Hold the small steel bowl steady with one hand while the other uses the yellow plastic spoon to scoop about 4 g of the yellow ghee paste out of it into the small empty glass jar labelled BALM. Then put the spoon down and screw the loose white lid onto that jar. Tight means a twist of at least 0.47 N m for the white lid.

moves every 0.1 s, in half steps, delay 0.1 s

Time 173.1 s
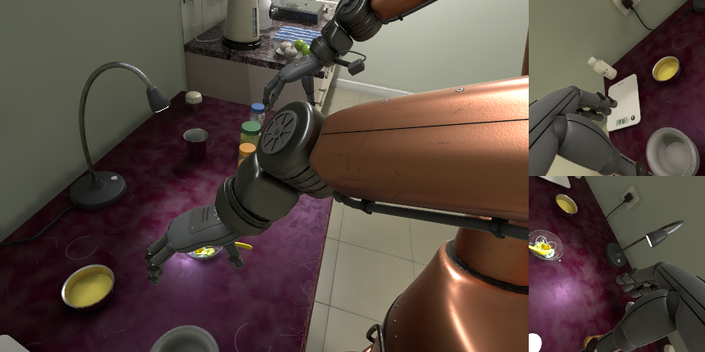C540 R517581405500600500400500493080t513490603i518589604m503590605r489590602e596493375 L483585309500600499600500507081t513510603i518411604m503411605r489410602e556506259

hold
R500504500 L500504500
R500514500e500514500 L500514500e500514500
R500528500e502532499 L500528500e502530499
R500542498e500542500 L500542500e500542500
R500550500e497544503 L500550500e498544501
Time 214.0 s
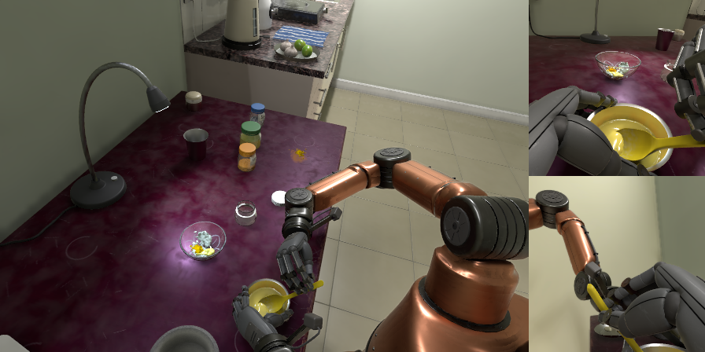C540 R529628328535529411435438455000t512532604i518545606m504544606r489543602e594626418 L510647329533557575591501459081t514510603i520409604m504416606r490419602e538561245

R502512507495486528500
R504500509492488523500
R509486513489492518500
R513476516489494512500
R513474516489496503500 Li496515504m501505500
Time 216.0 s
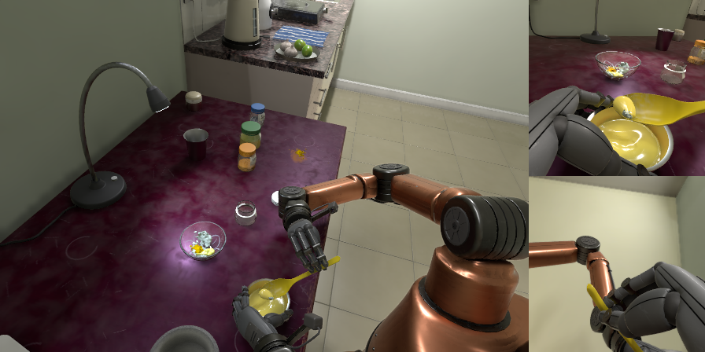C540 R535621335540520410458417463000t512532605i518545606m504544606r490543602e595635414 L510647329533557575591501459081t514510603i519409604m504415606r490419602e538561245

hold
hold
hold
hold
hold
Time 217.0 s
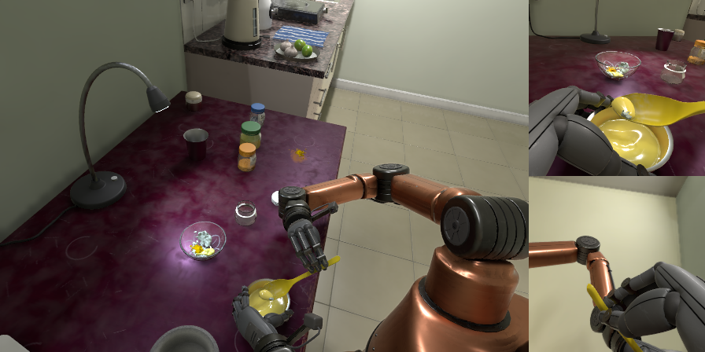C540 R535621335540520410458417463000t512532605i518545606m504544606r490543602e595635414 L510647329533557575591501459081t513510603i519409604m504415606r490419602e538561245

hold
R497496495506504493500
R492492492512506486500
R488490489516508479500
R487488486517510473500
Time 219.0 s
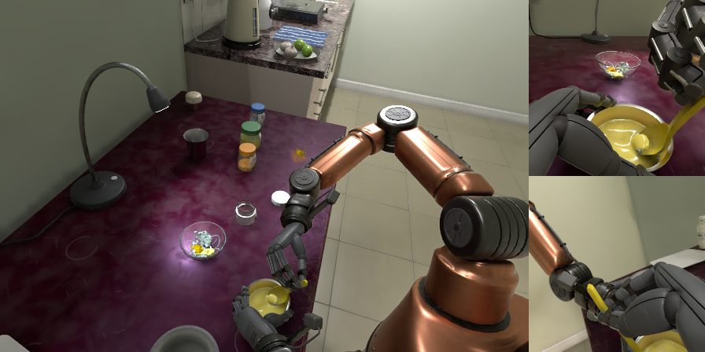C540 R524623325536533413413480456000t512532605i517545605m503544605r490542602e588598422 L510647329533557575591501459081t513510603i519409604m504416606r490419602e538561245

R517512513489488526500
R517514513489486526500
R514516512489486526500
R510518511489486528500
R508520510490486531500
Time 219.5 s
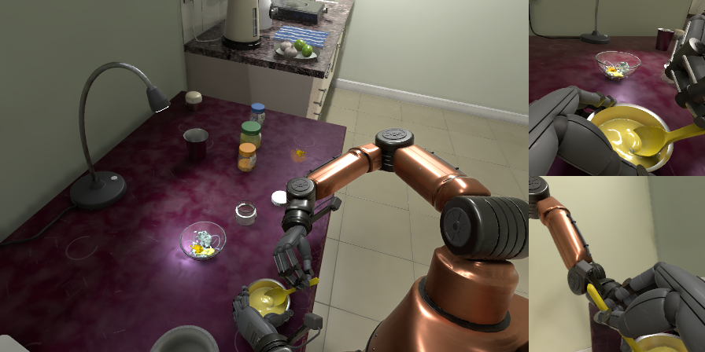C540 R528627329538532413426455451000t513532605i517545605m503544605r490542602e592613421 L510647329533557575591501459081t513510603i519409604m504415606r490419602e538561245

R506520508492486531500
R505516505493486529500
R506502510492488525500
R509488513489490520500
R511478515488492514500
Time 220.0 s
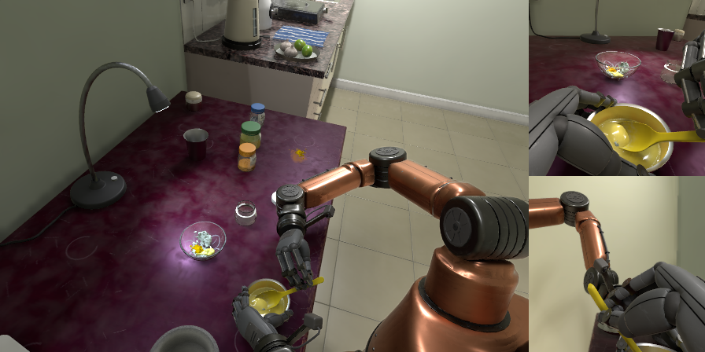C540 R530630331539535415447433448000t513532605i517545605m503544605r490542602e591625417 L510647329533557575591501459081t513510603i519409604m504415606r490419602e538561245

R513474516488496505500
R513474516487498501500
R513474516487496501500 Lt500490502i498514504m500505500
R511476515489496501500
R510484511491498502500
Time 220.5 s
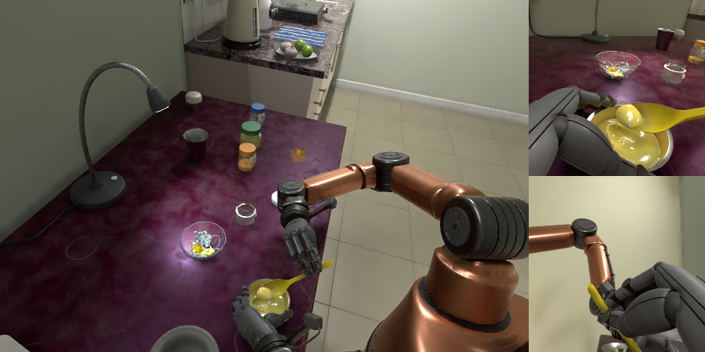C540 R533622336541527413453424455000t513532605i517545605m503544605r490542602e594628417 L510647329533557575591501459081t513510603i520409604m504416606r490419602e538561245

R507490506
hold
hold
hold
hold
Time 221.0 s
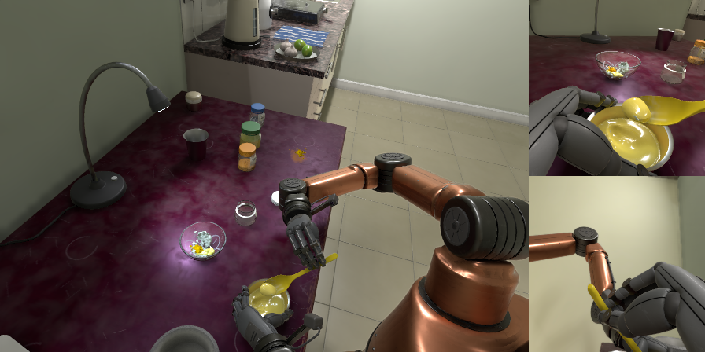C540 R534621337541525412454423456000t513532605i517545605m503544605r490542602e595629417 L510647329533557575591501459081t514510603i520409604m504415606r490419602e538561245

hold
hold
hold
hold
hold
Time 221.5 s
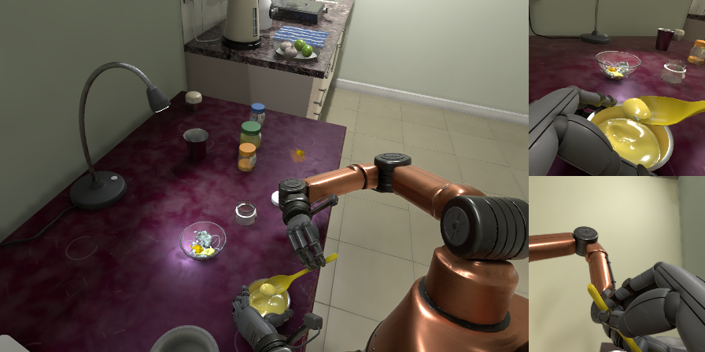C540 R534621337541525412454423456000t513532605i517545605m503544605r490542602e595629417 L510647329533557575591501459081t514510603i520409604m504415606r490419602e538561245

hold
hold
hold
hold
hold
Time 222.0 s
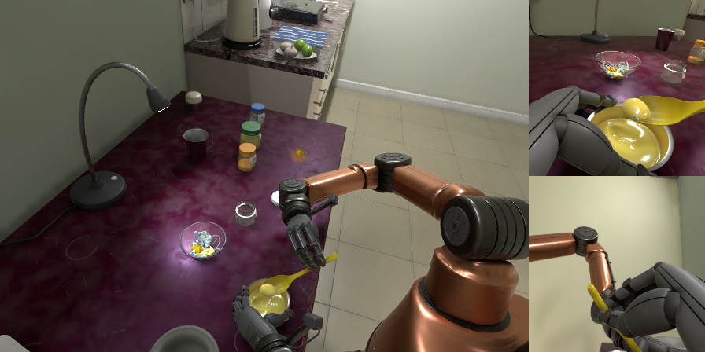C540 R534621337541525412454423456000t513532605i517545605m503544605r490542602e595629417 L510647329533557575591501459081t514510603i520409604m504415606r490419602e538561245

hold
hold
hold
hold
hold
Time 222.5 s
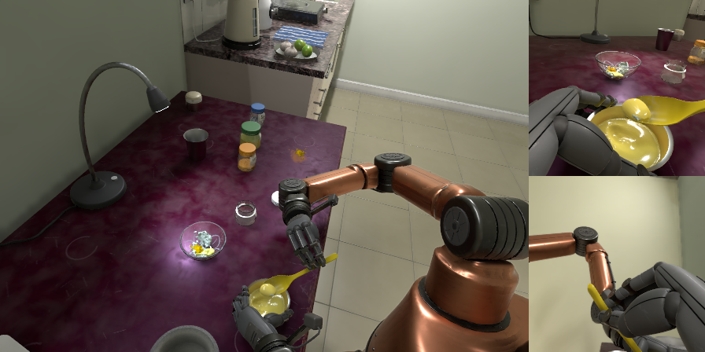C540 R534621337541525412454423456000t513532605i517545605m503544605r490542602e595629417 L510647329533557575591501459081t514510603i520409604m504415606r490419602e538561245

hold
hold
hold
hold
hold
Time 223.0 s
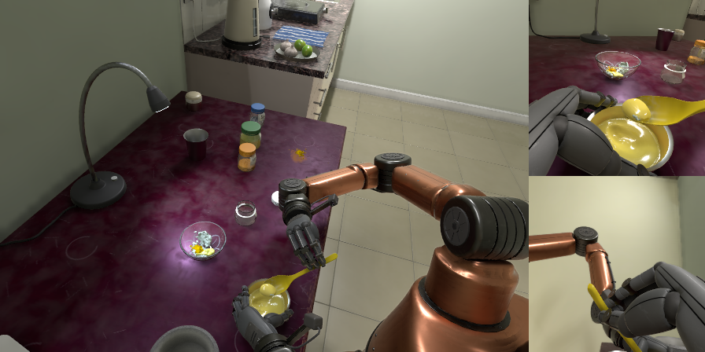C540 R534621337541525412454423456000t513532605i517545605m503544605r490542602e595629417 L510647329533557575591501459081t514510603i520409604m504415606r490419602e538561245

hold
hold
hold
hold
hold
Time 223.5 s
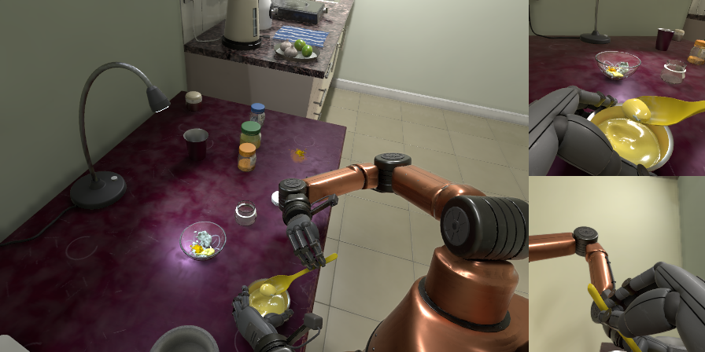C540 R534621337541525412454423456000t513532605i517545605m503544605r490542602e595629417 L510647329533557575591501459081t514510603i520409604m504415606r490419602e538561245

hold
hold
hold
hold
hold
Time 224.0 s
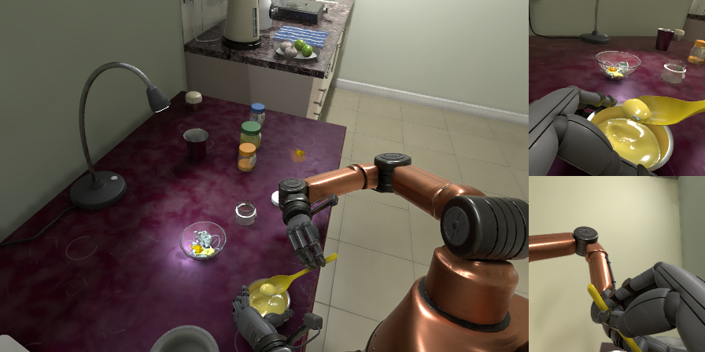C540 R534621337541525412454423456000t513532605i517545605m503544605r490542602e595629417 L510647329533557575591501459081t514510603i520409604m504415606r490419602e538561245

hold
hold
hold
hold
hold
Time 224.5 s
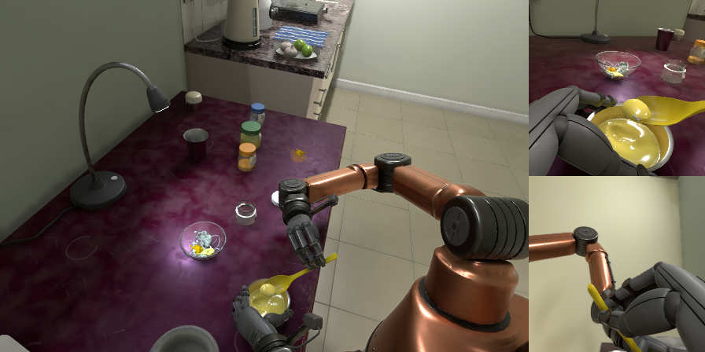C540 R534621337541525412454423456000t513532605i517545605m503544605r490542602e595629417 L510647329533557575591501459081t514510603i520409604m504415606r490419602e538561245

hold
hold
Ri499481490r500496498
hold
hold
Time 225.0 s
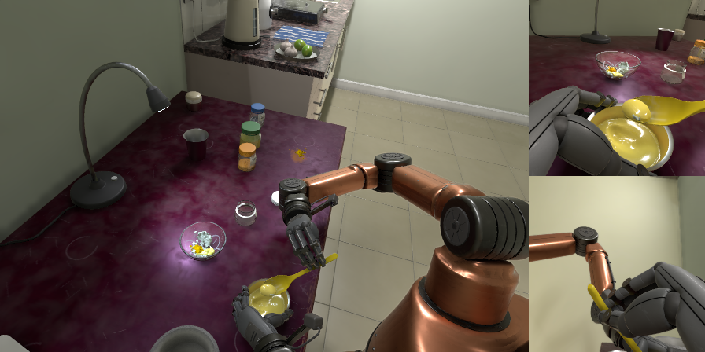C540 R534621337541525412454423456000t513532605i518545605m503544605r489543602e595629417 L510647329533557575591501459081t514510603i520409604m504415606r490419602e538561245

hold
hold
hold
hold
hold
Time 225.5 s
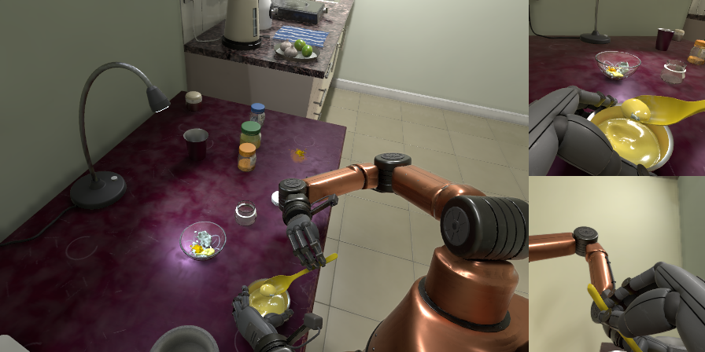C540 R534621337541525412454423456000t513532605i518545605m503544605r489543602e595629417 L510647329533557575591501459081t514510603i520409604m504415606r490419602e538561245

hold
hold
hold
hold
hold
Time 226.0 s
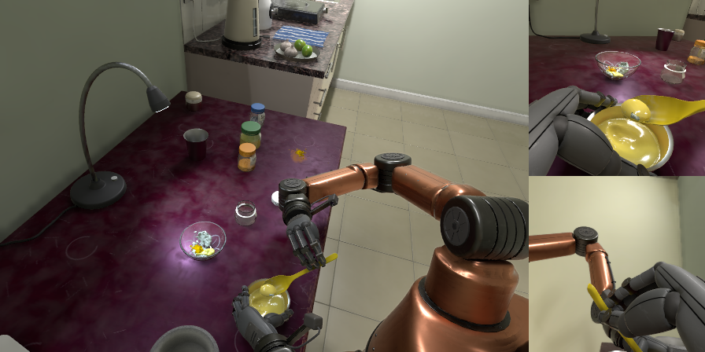C540 R534621337541525412454423456000t513532605i518545605m503544605r489543602e595629417 L510647329533557575591501459081t514510603i520409604m504415606r490419602e538561245

hold
R498498508500502498500
R496498517e506502500
R490496531499504496500
R487494542498504493500 Lt499490502i496515504
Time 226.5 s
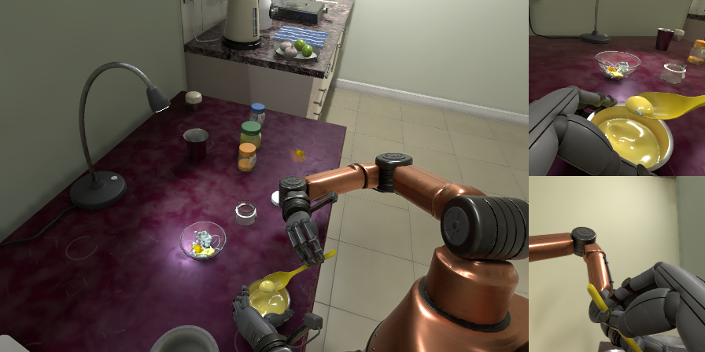C540 R533621339540525412452424456000t513532605i518545605m503544605r489543602e595629417 L510647329533557575591501459081t514510603i520409604m504415606r490419602e538561245

R486492554498504493500
R484492564498506493500
R482492565496506491500
R482492565496506491500
R482492565498506491500
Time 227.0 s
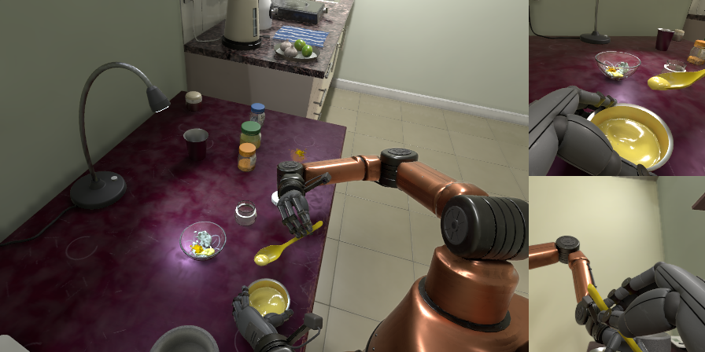C540 R529619355537519409444427461000t513532605i518545605m503544605r489543602e598626418 L510647329533557575591501459081t514510603i519409604m504415606r490419602e538561245

R484490566498506491500
R484490564498508491500
R482492564496508491500
R482492564496506493500e492496500
R482492564498506493500e487494501
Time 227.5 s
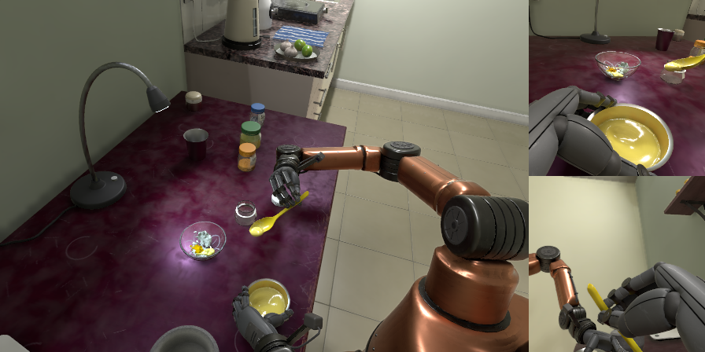C540 R523616375532514406435431468000t513532605i518545605m503544605r489543602e597621420 L510647329533557575591501459081t514510603i519409604m504415606r490419602e538561245

R484492566498506491500e489490501
R484490564498506491500
R484492556498504493500
R486494546498504493500
R489494534497504495500 Lt498490502i498515504
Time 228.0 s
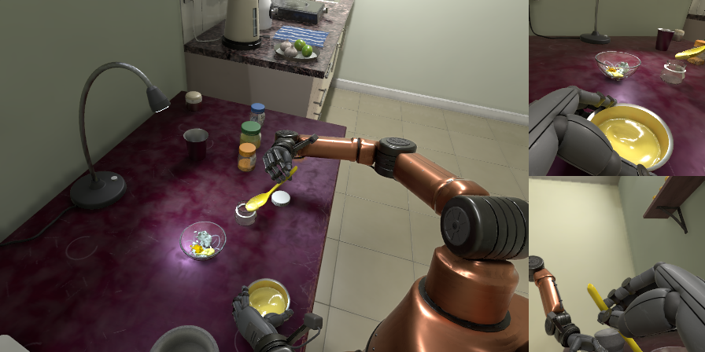C540 R519614390529510405430435472000t513532605i518545605m503544605r489543602e594619420 L510647329533557575591501459081t514510603i519409604m504416606r490419602e538561245

R495496521499502498500
R498498510
hold
Ri498482491m500496498r501495498
hold
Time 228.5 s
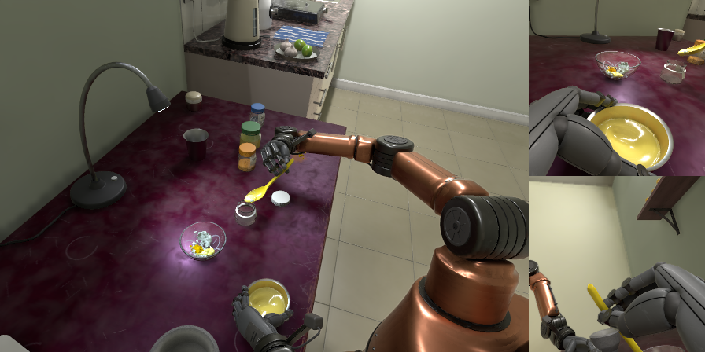C540 R518613394528509404428436473000t513532605i518545605m503544605r489543602e592618420 L510647329533557575591501459081t513510603i520409604m504415606r490419602e538561245

hold
Ri497483491
hold
Ri497484492r501494497
hold
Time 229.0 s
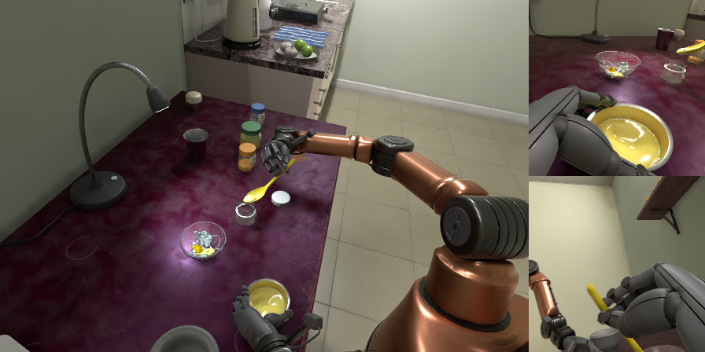C540 R518613394528509404428436473000t513532605i519545605m503545605r489543603e592618420 L510647329533557575591501459081t513510603i520409604m504415606r490419602e538561245

hold
hold
hold
hold
hold
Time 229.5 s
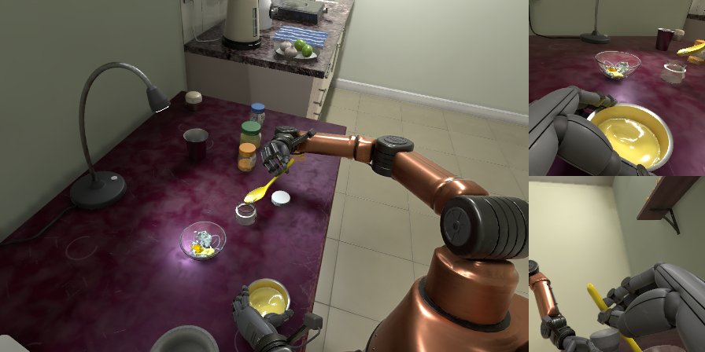C540 R518613394528509404428436473000t513532605i519545605m503544605r488543602e592618420 L510647329533557575591501459081t513510603i520409604m504415606r490419602e538561245

hold
hold
hold
hold
hold
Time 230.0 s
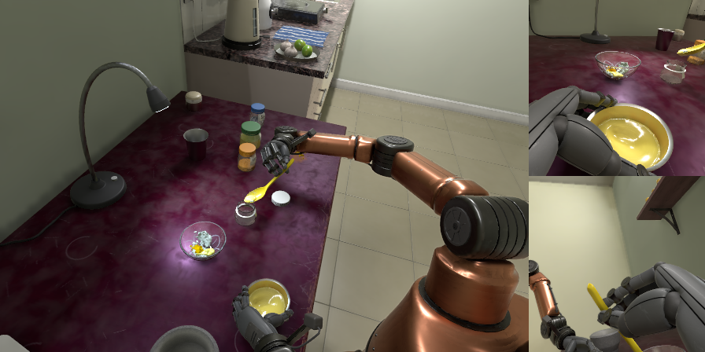C540 R518613394528509404428436473000t513532605i519545605m503544605r488543602e592618420 L510647329533557575591501459081t513510603i520409604m504415606r490419602e538561245

hold
hold
hold
Ri497483491r502493497
hold
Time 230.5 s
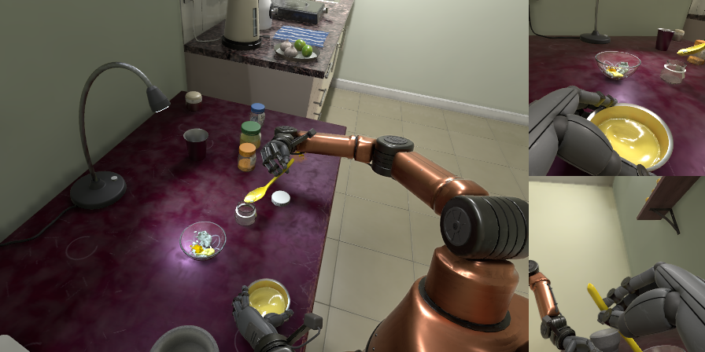C540 R518613394528509404428436473000t513532605i519545605m503544605r488543602e592618420 L510647329533557575591501459081t513510603i520409604m504415606r490419602e538561245

hold
hold
hold
hold
hold
